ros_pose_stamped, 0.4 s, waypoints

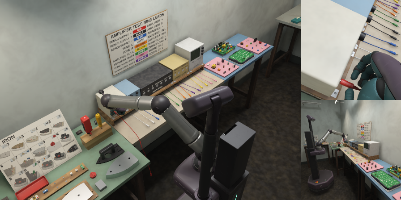R 688 141 909, 29 16 -94, 0 -99 -17, 8, tips 17 31 106, 18 64 108, 6 44 74, -10 40 66, -21 40 59. Base. Camera -466 764 2113, 59 -47 -65, -66 -75 -6
pose: {position: {x: 0.6877, y: 0.1413, z: 0.9093}, orientation: {x: -0.985, y: 0.014, z: -0.148, w: 0.083}}
gripper: {position: 0.0083}
thumb: {thumb_x: 0.0171, thumb_y: 0.0305, thumb_z: 0.1061}
index: {index_x: 0.0177, index_y: 0.0641, index_z: 0.1076}
middle: {middle_x: 0.0061, middle_y: 0.0436, middle_z: 0.0741}
ring: {ring_x: -0.0102, ring_y: 0.0401, ring_z: 0.0661}
little: {little_x: -0.0213, little_y: 0.0395, little_z: 0.0592}
base: {forward: 0.0000, left: 0.0000, turn_left: 0.000}

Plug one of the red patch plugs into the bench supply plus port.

pose: {position: {x: 0.6893, y: 0.1413, z: 0.9057}, orientation: {x: -0.985, y: 0.014, z: -0.149, w: 0.083}}
gripper: {position: 0.0065}
thumb: {thumb_x: 0.0171, thumb_y: 0.0329, thumb_z: 0.1061}
index: {index_x: 0.0177, index_y: 0.0615, index_z: 0.1075}
middle: {middle_x: 0.0061, middle_y: 0.0439, middle_z: 0.0739}
ring: {ring_x: -0.0103, ring_y: 0.0403, ring_z: 0.0654}
little: {little_x: -0.0209, little_y: 0.0396, little_z: 0.0592}
